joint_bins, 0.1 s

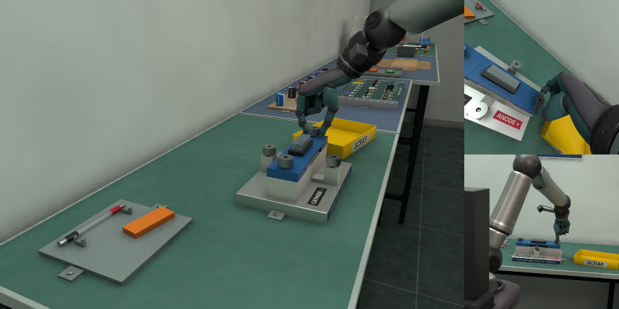R joints 38 26 24 93 15 31 -42, 600 -125 99, 0 0 -100, 98 19 0, 10, tips 16 29 124, 16 64 126, 6 45 63, -10 43 56, -22 41 51. Torso joints 555. Camera 269 613 346, 56 -75 -36, -80 -60 0

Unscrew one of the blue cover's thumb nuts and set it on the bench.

128 128 128 128 128 129 127 37 128 126 128 128 129 128 128 128 128 128 128 128 128 128 128 128
